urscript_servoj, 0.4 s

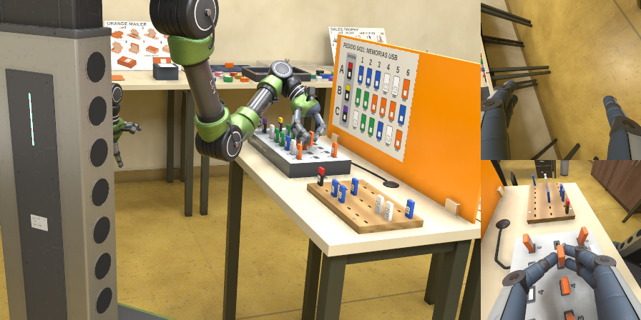R joints 11 19 101 119 106 -3, 435 -452 851, -68 -38 -62, -55 83 9, 5, tips 0 -11 145, 12 11 146, -12 11 146. L joints 0 -9 119 0 -104 0, 510 221 700, 72 0 -69, -69 0 -72, 126, tips 0 75 145, 12 -74 147, -12 -74 147. Torso joints 458. Base. Camera -1029 -807 1263, 89 34 -31, 38 -93 5
servoj([0.1841, 0.3367, 1.7610, 2.0682, 1.8565, -0.0488]) # right
rq_move(245) # right
set_thumb([0.000, -0.011, 0.145]) # right
set_index([0.012, 0.011, 0.146]) # right
set_middle([-0.012, 0.011, 0.146]) # right
servoj([0.0023, -0.1491, 2.0737, 0.0021, -1.8153, -0.0020]) # left
rq_move(0) # left
set_thumb([0.000, 0.075, 0.145]) # left
set_index([0.012, -0.074, 0.147]) # left
set_middle([-0.012, -0.074, 0.147]) # left
set_torso([0.458])
set_base([0.000, 0.000, 0.0000])

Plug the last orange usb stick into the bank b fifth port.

servoj([0.1809, 0.3001, 1.7584, 2.0623, 1.8107, -0.0011]) # right
rq_move(255) # right
set_thumb([0.000, 0.012, 0.132]) # right
set_index([0.012, -0.010, 0.136]) # right
set_middle([-0.012, -0.008, 0.137]) # right
set_base([0.000, 0.000, -0.0001])
